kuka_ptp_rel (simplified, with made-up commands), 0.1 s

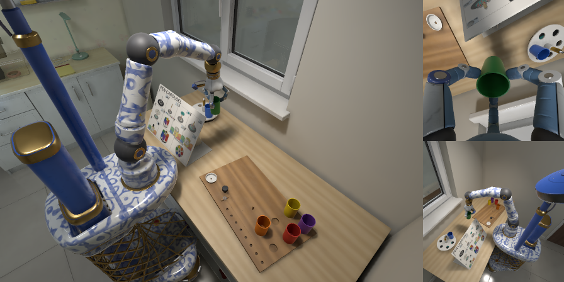R joints -13 18 -4 98 2 59 -29, 523 79 1047, 9 3 -100, 79 60 9, 47, tips 0 -32 135, 27 16 134, -27 16 134. Torso joints 536. Base. Camera -59 -617 1675, 45 55 -70, 78 -63 0

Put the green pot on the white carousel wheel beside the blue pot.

PTP_REL {A1 -1.63, A2 1.90, A3 1.09, A4 -2.74, A5 -0.76, A6 0.62, A7 1.42}
GRIP(32.4)
